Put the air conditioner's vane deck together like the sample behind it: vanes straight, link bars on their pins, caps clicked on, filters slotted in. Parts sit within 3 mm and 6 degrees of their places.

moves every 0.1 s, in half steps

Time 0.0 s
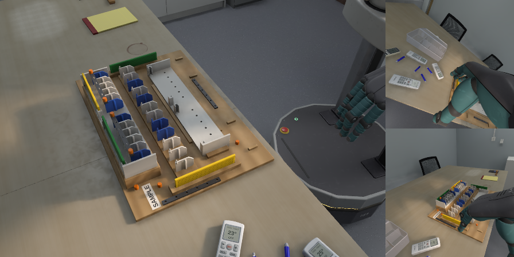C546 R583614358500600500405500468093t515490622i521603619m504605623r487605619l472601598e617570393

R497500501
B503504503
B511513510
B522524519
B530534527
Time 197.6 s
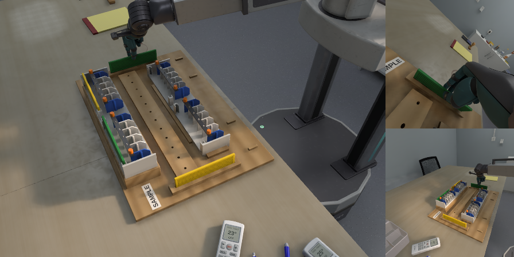C546 R445673507500600500454500589002t515538622i524554621m506554623r492526569l484530560e485620487

R507404488501494498500
R527416457501474498500
R548446422501454498500
R561474399503444499500
R563494393503442499500
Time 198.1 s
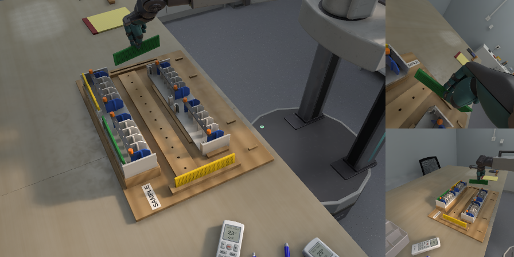C546 R453655493501600502432499573002t515538622i524554621m506554623r492526569l484530560e499605479

R566502390501442498500
R568502391501442498500
R566502390499442497500
R565502392499442497500
R565502392501442498500
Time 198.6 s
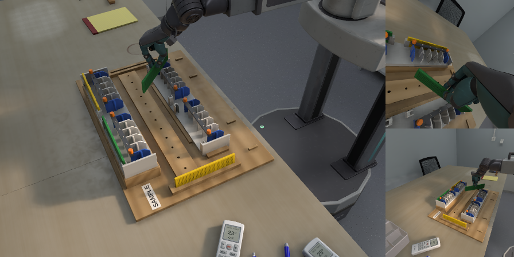C546 R471655464501600504404499529002t515538622i524554621m506554623r492526569l484530560e521605467

R565502392501442498500
R565502392499442497500
R565502392499442497500
R561504397499444497500
R556506406499448497500
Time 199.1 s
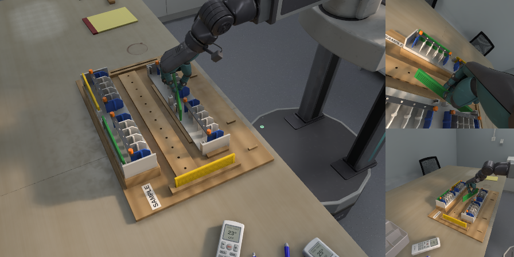C546 R488655436499600506403500477002t515538622i524554621m506554623r492526569l484530560e536605455

R541518430499458497500
R528530453499468497500
R512538474499482497500
R503536491
R498522499
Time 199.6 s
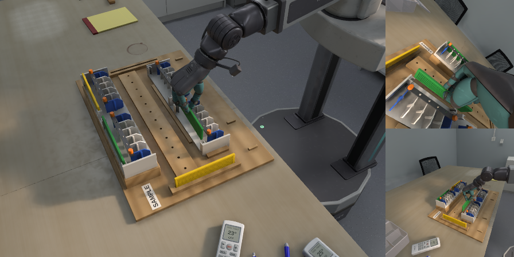C546 R495662424499600506411501454002t515538622i524554621m506554623r492526569l484530560e539610451

R497508503498500499500
R497502501
hold
hold
R497500501503498499500
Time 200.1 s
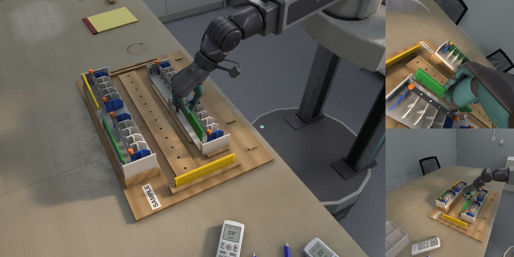C546 R495664424499600505411501454002t515538622i524554621m506554623r492526569l484530560e539611451

R498502499504496495500
R498504499
R497506501
R497508501502500501500
R498510499
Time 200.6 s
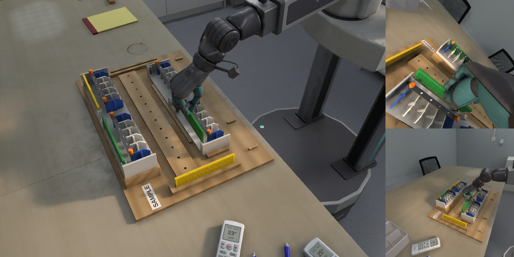C546 R495665424501600507412504453002t515538622i524554621m506554623r492526569l484530560e538611451

R501510498
R501508496
R501506498
R498506499
R497508501498500499500
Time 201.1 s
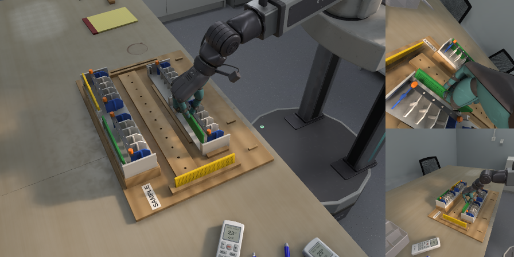C546 R495667424500600508412504453002t515538622i524554621m506554623r492526569l484530560e538613450

R497510503494500498500
R497510503492500497500
R497510503495500496500
R499510504497500497500
R499512504
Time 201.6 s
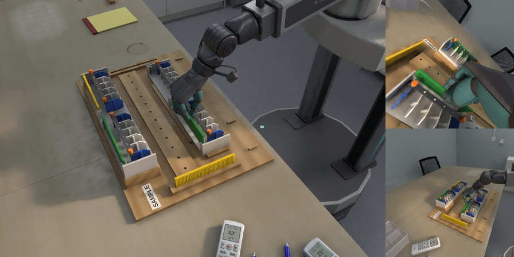C546 R495669424503600503412504453002t515538622i524554621m506554623r492526569l484530560e537615452

R497512501
R497512501
R497512501
R497512501
R497512501498500499500
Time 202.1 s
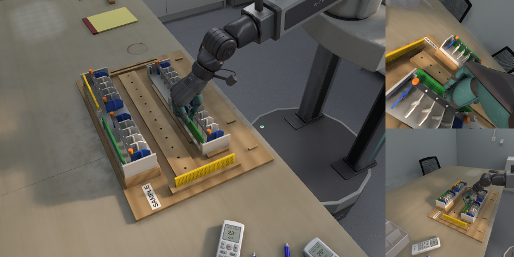C546 R495673424503600503412504453002t515538622i524554621m506554623r492526569l484530560e537618452

R499512502
R499510502
hold
hold
Rt500501500i500504501m500503500
